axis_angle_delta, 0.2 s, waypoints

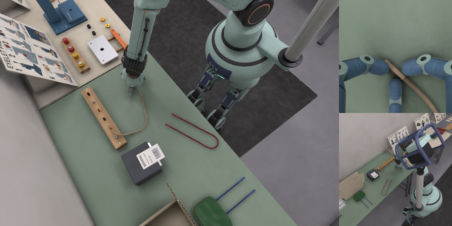R 416 -211 3, 6 -32 -95, -18 93 -32, 20, tips 0 -18 133, 16 9 132, -16 9 132. Base. Camera 602 326 856, -24 -33 -91, -76 65 -4

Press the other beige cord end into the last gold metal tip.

position: 0.0 0.0 -0.5; gripper: 2.1; thumb: 0.0 -0.1 0.0; index: 0.0 0.0 0.1; middle: 0.0 0.1 0.0
base: 0.0 0.0 0.0
